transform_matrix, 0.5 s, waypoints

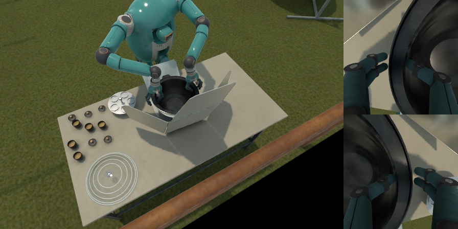R 487 -333 150, 13 -19 -97, -29 -95 14, 35, tips 0 -18 142, 12 34 146, -12 34 146. L 567 -50 150, 21 13 -97, -23 -96 -17, 34, tips 0 18 142, 12 -33 147, -12 -34 147. Base. Camera 1136 -692 1185, -41 32 -85, 61 79 0
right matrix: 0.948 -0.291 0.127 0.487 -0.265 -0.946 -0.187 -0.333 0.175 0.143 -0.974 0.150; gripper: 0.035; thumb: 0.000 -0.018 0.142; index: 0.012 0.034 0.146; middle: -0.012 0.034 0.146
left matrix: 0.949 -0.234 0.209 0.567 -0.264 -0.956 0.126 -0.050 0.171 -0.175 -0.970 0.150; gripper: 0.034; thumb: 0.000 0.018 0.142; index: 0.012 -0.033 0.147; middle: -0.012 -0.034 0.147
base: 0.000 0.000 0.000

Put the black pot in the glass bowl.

right matrix: 0.947 -0.295 0.125 0.487 -0.268 -0.944 -0.194 -0.336 0.176 0.150 -0.973 0.152; gripper: 0.040; thumb: 0.000 -0.025 0.144
left matrix: 0.950 -0.229 0.212 0.568 -0.260 -0.956 0.133 -0.048 0.173 -0.181 -0.968 0.153; gripper: 0.040; thumb: 0.000 0.024 0.144; index: 0.012 -0.034 0.147
